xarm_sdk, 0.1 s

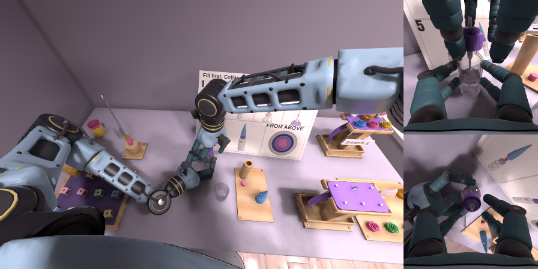R 401 77 110, 0 -1 -100, 82 -58 1, 43, tips 19 -30 131, 19 29 131, -19 29 131, -19 -29 131. L 406 86 47, 89 -44 -15, -44 -90 0, 33, tips 18 24 131, 19 -25 131, -19 -26 131, -19 25 130. Base. Head 17 52. Camera 125 23 559, 59 18 -79, 29 -96 0
right.set_servo_cartesian([400.9, 77.1, 110.0, 179.6, 0.1, 54.8])
right.set_gripper_position(328)
right.move_thumb(18.9, -29.9, 131.4)
right.move_index(18.6, 29.4, 131.2)
right.move_middle(-18.6, 29.0, 130.9)
right.move_ring(-18.6, -28.9, 131.2)
left.set_servo_cartesian([406.2, 86.3, 46.7, -179.2, -81.5, -27.0])
left.set_gripper_position(253)
left.move_thumb(18.2, 24.0, 130.7)
left.move_index(18.6, -25.5, 131.0)
left.move_middle(-18.6, -26.3, 130.9)
left.move_ring(-18.6, 25.1, 130.5)
base.move(0.0, 0.0, 0.0)
head.move(16.9, 51.9)

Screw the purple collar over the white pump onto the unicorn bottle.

right.set_servo_cartesian([409.8, 74.7, 109.6, 179.7, 0.2, 96.2])
right.set_gripper_position(330)
right.move_thumb(18.9, -29.9, 131.5)
right.move_index(18.6, 29.8, 131.2)
right.move_middle(-18.6, 29.3, 130.9)
right.move_ring(-18.6, -29.7, 131.2)
left.set_servo_cartesian([406.4, 86.6, 45.2, -179.4, -81.2, -26.8])
left.set_gripper_position(140)
left.move_thumb(18.7, 4.2, 124.0)
left.move_index(19.6, 6.5, 118.0)
left.move_middle(-18.1, 7.2, 115.9)
left.move_ring(-17.6, -6.9, 115.6)
base.move(-0.1, -0.1, 0.0)
